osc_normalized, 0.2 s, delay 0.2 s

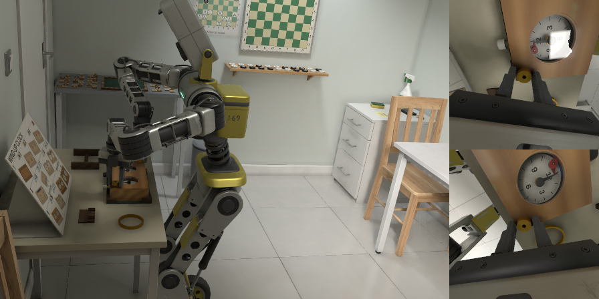R 246 -107 76, 0 0 -100, 98 -20 0, 31. L 345 99 75, 0 0 -100, -94 33 0, 31. Base. Camera 379 1680 854, -24 -90 -37, -97 21 11

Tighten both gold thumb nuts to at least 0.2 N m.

[0.000, 0.000, 0.000, 0.000, 0.000, 0.000, 1.00, 0.000, 0.000, 0.000, 0.000, 0.000, 0.000, 1.00, 0.000, 0.000, 0.000]
